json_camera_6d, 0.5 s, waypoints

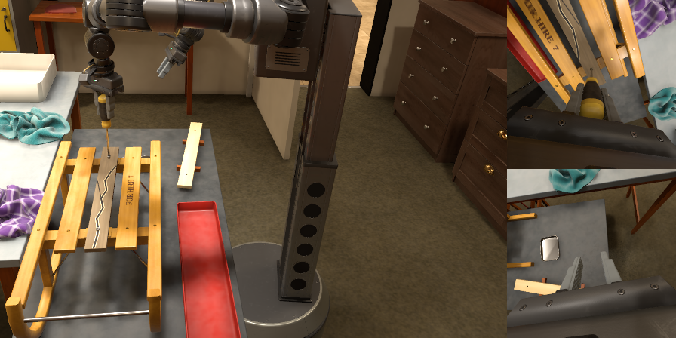R -363 -377 1922, -62 74 27, -30 -54 79, 34. L -431 -165 1426, -8 84 54, -87 -33 38, 29. Base. Camera 1744, 8 -84 -54
{"right": {"position": [-0.363, -0.377, 1.922], "rotation": [-0.728, -0.403, -0.555, -0.300, -0.541, 0.786], "gripper": 0.034}, "left": {"position": [-0.431, -0.165, 1.426], "rotation": [-0.495, 0.431, -0.755, -0.865, -0.328, 0.379], "gripper": 0.029}, "base": [0.000, 0.000, 0.000]}

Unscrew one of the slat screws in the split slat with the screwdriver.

{"right": {"position": [-0.363, -0.376, 1.922], "rotation": [-0.728, -0.402, -0.555, -0.300, -0.541, 0.786], "gripper": 0.034}, "left": {"position": [-0.433, -0.163, 1.428], "rotation": [0.237, 0.545, -0.804, -0.968, 0.062, -0.243], "gripper": 0.000}, "base": [0.000, 0.000, 0.000]}
